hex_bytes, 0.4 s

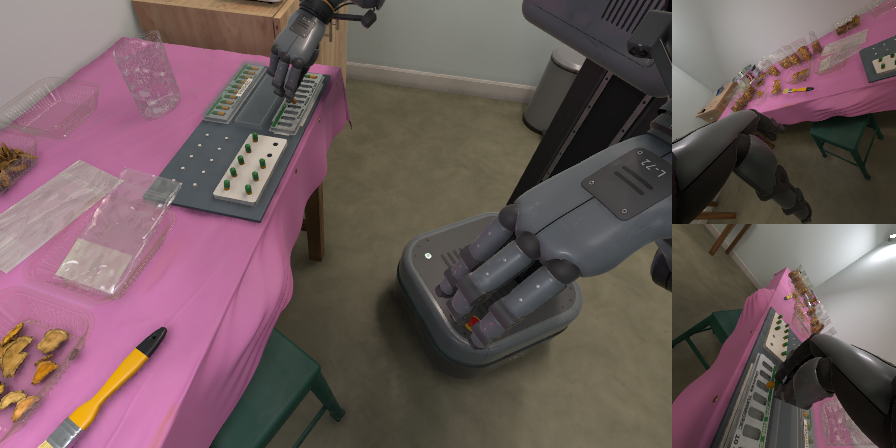R -88 405 655, -32 95 -1, -40 -15 -90, 2, tips 16 38 124, 25 58 125, 6 55 124, -13 41 63. L 153 270 162, 0 100 0, 93 0 37, 96, tips 17 13 122, 29 -106 123, 6 -107 125, -18 -107 121. Camera 1206, 0 78 62, 100 -1 0

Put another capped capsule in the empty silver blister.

6FF3D97EE98EA4E985FFF8008008008008008008008008008008008007FD8028008008007FF000800800800800800800800800800800800800
